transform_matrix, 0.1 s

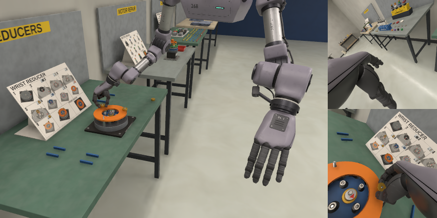R 339 -456 94, 0 1 -100, 68 -73 -1, 21, tips 16 29 124, 22 65 125, 5 65 125, -12 42 56, -27 39 51. L 592 425 300, 0 0 -100, -100 0 0, 96, tips 15 12 123, 26 -105 124, 5 -106 125, -16 -106 122, -40 -102 103. Base. Camera 1125 490 692, -73 -50 -46, -57 82 3
right matrix: 0.731 0.682 -0.002 0.339 0.682 -0.731 0.011 -0.456 0.006 -0.010 -1.000 0.094; gripper: 0.021; thumb: 0.016 0.029 0.124; index: 0.022 0.065 0.125; middle: 0.005 0.065 0.125; ring: -0.012 0.042 0.056; little: -0.027 0.039 0.051
left matrix: 0.000 -1.000 0.001 0.592 -1.000 0.000 0.000 0.425 0.000 -0.001 -1.000 0.300; gripper: 0.096; thumb: 0.015 0.012 0.123; index: 0.026 -0.105 0.124; middle: 0.005 -0.106 0.125; ring: -0.016 -0.106 0.122; little: -0.040 -0.102 0.103
base: 0.000 0.000 0.000

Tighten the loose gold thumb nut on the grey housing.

right matrix: 0.964 0.268 0.001 0.340 0.268 -0.964 -0.001 -0.457 0.001 0.001 -1.000 0.095; gripper: 0.006; thumb: 0.017 0.036 0.123; index: 0.022 0.060 0.124; middle: 0.005 0.061 0.124; ring: -0.012 0.043 0.056; little: -0.027 0.040 0.051
left matrix: 0.000 -1.000 0.000 0.593 -1.000 0.000 0.000 0.425 0.000 0.000 -1.000 0.300
